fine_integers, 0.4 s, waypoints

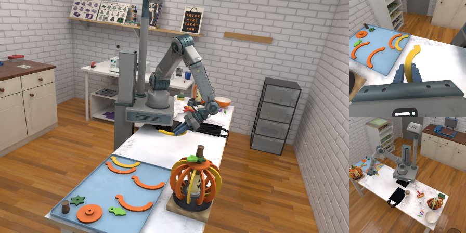R 188 -395 164, -75 -16 -64, -21 98 0, 19. Base. Camera 139 -1582 738, 3 92 -38, 99 2 11
18846,-39526,16369,2368,-22590,1093,1885,0,0,0

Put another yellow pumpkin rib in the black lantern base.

25482,-26951,19068,1953,-24606,957,0,3,0,5
